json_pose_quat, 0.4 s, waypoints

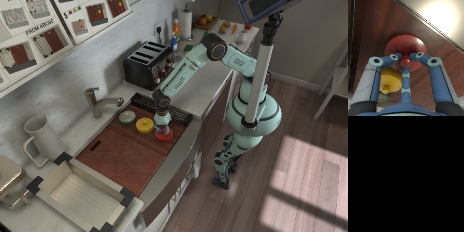R 347 446 276, 0 0 -100, -1 100 0, 20, tips 0 -18 147, 15 8 146, -15 9 147. Base. Camera -139 1147 1299, 35 -59 -73, -87 -50 -1
{"arm": {"position": [0.347, 0.446, 0.276], "rotation": [0.002, 0.003, -1.000, 0.002], "gripper": 0.020, "thumb": [0.000, -0.018, 0.147], "index": [0.015, 0.008, 0.146], "middle": [-0.015, 0.009, 0.147]}, "base": [0.000, 0.000, 0.000]}

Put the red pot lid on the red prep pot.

{"arm": {"position": [0.347, 0.446, 0.295], "rotation": [0.002, 0.003, -1.000, 0.003], "gripper": 0.050, "thumb": [0.000, -0.031, 0.146], "index": [0.028, 0.016, 0.146], "middle": [-0.031, 0.018, 0.146]}}
